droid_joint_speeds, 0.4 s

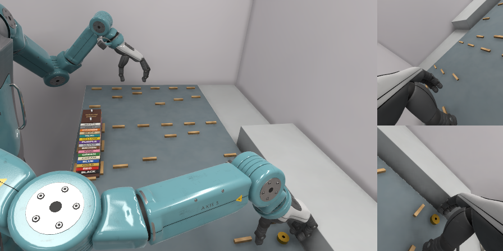R joints 81 35 -62 52 57 -54 17, 730 -342 39, 3 0 -100, 100 -1 3, 74, tips 15 5 125, 24 90 125, 6 97 124. L joints 29 39 9 126 41 -104 16, 481 359 104, 0 -1 -100, -100 0 0, 66, tips 15 -7 124, 21 -87 126, 4 -87 125. Torso joints 216. Base. Camera 413 -628 512, 26 81 -52, 97 -24 10

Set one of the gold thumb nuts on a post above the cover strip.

[-0.01, 0.03, 0.04, 0.02, 0.13, -0.09, -0.21, 0.00, 0.000, -0.004, 0.000, 0.000, 0.003, 0.000, 0.003, 0.000, 0.003, -0.01, 0.00, 0.01, 0.01, 0.00, 0.00, 0.00, 0.32, 0.000, 0.000, 0.000, 0.000, 0.000, 0.000, 0.000, 0.000, 0.000, 0.000, 0.000, 0.000, 0.000]
